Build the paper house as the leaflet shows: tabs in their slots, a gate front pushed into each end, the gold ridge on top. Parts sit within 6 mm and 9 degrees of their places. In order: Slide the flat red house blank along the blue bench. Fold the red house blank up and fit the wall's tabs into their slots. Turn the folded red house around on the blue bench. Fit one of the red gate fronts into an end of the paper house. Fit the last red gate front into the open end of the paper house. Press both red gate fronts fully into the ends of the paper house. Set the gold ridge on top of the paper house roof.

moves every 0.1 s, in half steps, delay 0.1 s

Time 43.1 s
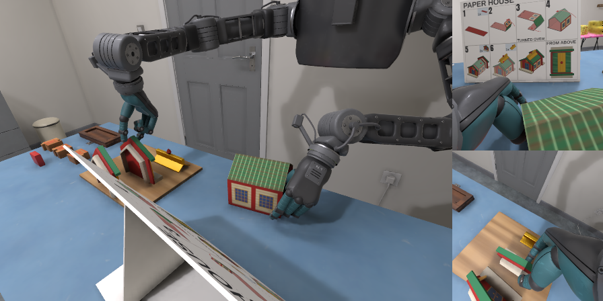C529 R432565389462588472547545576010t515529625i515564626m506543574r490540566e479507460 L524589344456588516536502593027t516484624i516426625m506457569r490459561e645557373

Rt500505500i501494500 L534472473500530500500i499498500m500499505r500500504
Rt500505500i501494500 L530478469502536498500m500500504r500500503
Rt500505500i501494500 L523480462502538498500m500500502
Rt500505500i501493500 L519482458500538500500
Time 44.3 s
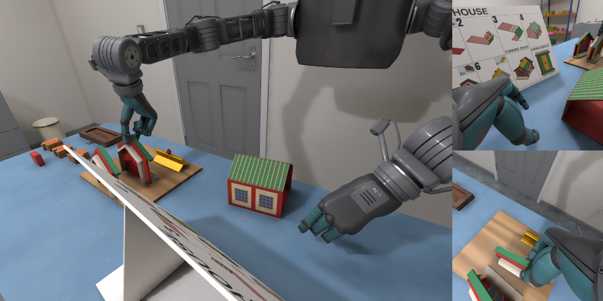C529 R431566388462588472547545576000t515536624i517554625m506544569r490540561e479507459 L537582327475588539584500554027t515483624i515424625m506457574r490459566e651542362

Rt501511497i501491497m500500497
R500496500t501511496m500500497r500501497 L502500498500502500500
R500474500t502512496i502490496m500500497 L513500485500516500500
R500448500m500500497e496472504 L524500470500530500500
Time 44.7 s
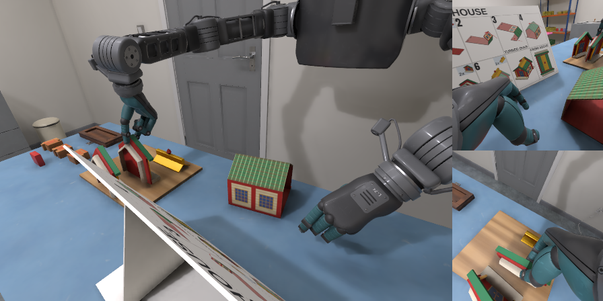C529 R432564388462588472547545576000t515536624i516554625m506544565r490541558e479506459 L538582326477588540587500550027t515483624i515424625m506457574r490459566e650542361

R500420498t502513496i502489496m500501498r499501499e496456500 L529500461500536500500
R502406500500502500500m500501498 L529500463500538500500
R516400495500510500500i501489496r500501499 L535502463500536500500
R533402489500518498500t502514495i502488495r500501499 L543502460500530500500
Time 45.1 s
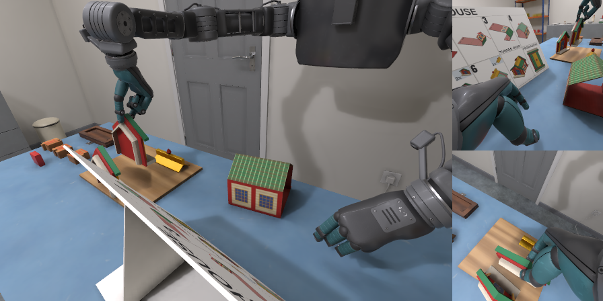C529 R432545388461588473549545575000t515536624i517554625m506545563r490542557e478497459 L546582319488588546597500525027t515483624i515424625m506457574r490459566e642538360

R554412479500526498500 L551502456500518498500
R570426474500530498500t502515495i502487495 L553504458
R582452469500534500500t502517494i502486494e518474480 L534504473
R590478468500536500500t502518493i502484493e516478479
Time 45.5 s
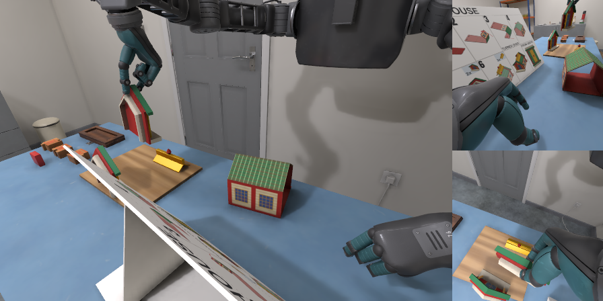C529 R446529383457588481564545563000t515537624i516554625m506545563r490543556e482491455 L555583311492588547598500517027t515483624i515424625m506457574r490459566e640535358

R596494466500536498500i503484493e517482483
R599500464500534498500t503521492i504482492e520490476
R601498464500534498500e522496474 L502498500
R603502463500534498500e524504470
